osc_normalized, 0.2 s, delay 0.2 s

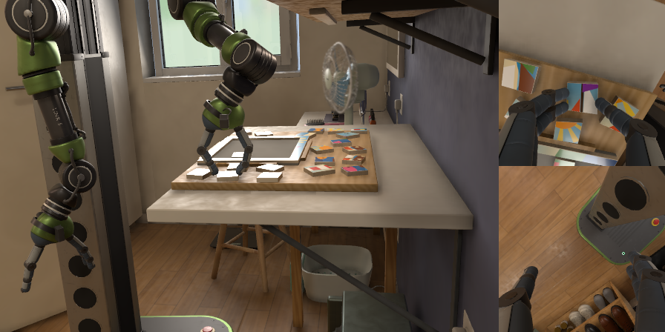R -104 -267 676, -8 11 -99, 67 74 3, 126, tips 0 -75 146, 12 74 147, -12 74 147. L 296 -228 902, 1 0 -100, -100 -4 -1, 38, tips 0 28 146, 12 -27 147, -12 -27 147. Base. Camera 422 -1253 1166, -7 97 -25, 100 6 -5

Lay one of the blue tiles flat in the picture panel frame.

[0.000, 0.000, 0.000, 0.000, 0.000, 0.000, -1.00, 0.000, 0.000, 0.000, 0.000, 0.000, 0.000, 0.000, 0.000, 0.000, 0.000, 0.000, 0.000, 0.000, 0.000, 0.000, 0.74, 0.000, -0.088, -0.039, 0.000, 0.063, -0.024, 0.000, 0.064, -0.025, 0.000, 0.000, 0.000]
